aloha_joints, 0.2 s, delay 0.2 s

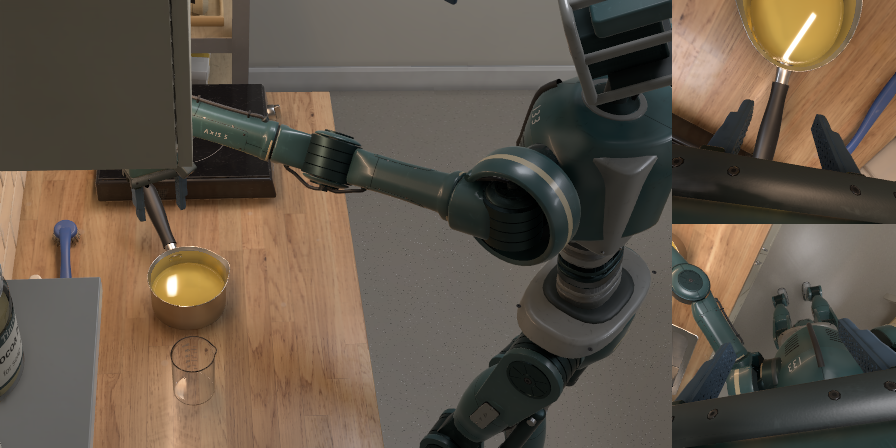R joints 156 -3 -99 55 -26 115 -112, 284 51 566, 0 0 -100, 0 -100 0, 110. L joints 79 7 49 32 -54 -103 126, 595 436 136, -10 7 -99, 38 93 3, 63. Torso joints 483. Camera -389 1318 1468, 40 -57 -72, -77 -63 7
[1.370, 0.122, 0.855, 0.563, -0.942, -1.804, 2.196, 0.57, 2.725, -0.061, -1.736, 0.952, -0.446, 2.013, -1.953, 1.00, 0.483]

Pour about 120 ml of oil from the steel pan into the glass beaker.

[1.378, 0.132, 0.845, 0.498, -0.948, -1.816, 2.178, 0.57, 2.725, -0.061, -1.736, 0.952, -0.446, 2.013, -1.953, 1.00, 0.483]
